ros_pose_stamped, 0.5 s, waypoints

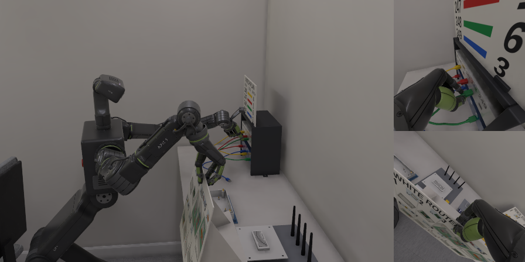R 321 -591 374, -27 1 -96, 96 0 -27, 0, tips 15 36 124, 21 49 125, 4 48 124, -12 46 120, -28 48 109. L 722 261 182, 56 -2 -83, -12 -99 -6, 0, tips 15 -35 124, 16 -55 126, 6 -44 74, -10 -40 66, -22 -39 60. Base. Camera 71 -1679 905, 20 93 -32, 98 -21 -2
right_pose: {position: {x: 0.3212, y: -0.5909, z: 0.3739}, orientation: {x: -0.701, y: -0.700, z: 0.095, w: 0.100}}
right_gripper: {position: 0.0000}
right_thumb: {thumb_x: 0.0151, thumb_y: 0.0361, thumb_z: 0.1242}
right_index: {index_x: 0.0210, index_y: 0.0486, index_z: 0.1251}
right_middle: {middle_x: 0.0038, middle_y: 0.0477, middle_z: 0.1237}
right_ring: {ring_x: -0.0119, ring_y: 0.0455, ring_z: 0.1198}
right_little: {little_x: -0.0277, little_y: 0.0479, little_z: 0.1086}
left_pose: {position: {x: 0.7218, y: 0.2610, z: 0.1823}, orientation: {x: -0.954, y: 0.064, z: -0.293, w: 0.010}}
left_gripper: {position: 0.0000}
left_thumb: {thumb_x: 0.0148, thumb_y: -0.0352, thumb_z: 0.1240}
left_index: {index_x: 0.0160, index_y: -0.0551, index_z: 0.1263}
left_middle: {middle_x: 0.0062, middle_y: -0.0436, middle_z: 0.0741}
left_ring: {ring_x: -0.0102, ring_y: -0.0400, ring_z: 0.0661}
left_little: {little_x: -0.0215, little_y: -0.0391, little_z: 0.0597}
base: {forward: 0.0000, left: 0.0000, turn_left: 0.000}

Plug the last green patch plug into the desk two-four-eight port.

right_pose: {position: {x: 0.3207, y: -0.5908, z: 0.3748}, orientation: {x: -0.701, y: -0.700, z: 0.095, w: 0.101}}
right_thumb: {thumb_x: 0.0140, thumb_y: 0.0633, thumb_z: 0.1121}
right_index: {index_x: 0.0188, index_y: 0.0311, index_z: 0.1172}
right_middle: {middle_x: 0.0047, middle_y: 0.0436, middle_z: 0.1216}
right_ring: {ring_x: -0.0111, ring_y: 0.0420, ring_z: 0.1178}
right_little: {little_x: -0.0281, little_y: 0.0480, little_z: 0.1087}
left_pose: {position: {x: 0.7313, y: 0.2598, z: 0.1824}, orientation: {x: -0.954, y: 0.064, z: -0.293, w: 0.010}}
left_thumb: {thumb_x: 0.0167, thumb_y: -0.0524, thumb_z: 0.1183}
left_index: {index_x: 0.0191, index_y: -0.0350, index_z: 0.1187}
left_middle: {middle_x: 0.0062, middle_y: -0.0436, middle_z: 0.0711}
left_ring: {ring_x: -0.0102, ring_y: -0.0399, ring_z: 0.0631}
left_little: {little_x: -0.0205, little_y: -0.0391, little_z: 0.0567}
base: {forward: -0.0003, left: 0.0000, turn_left: 0.001}
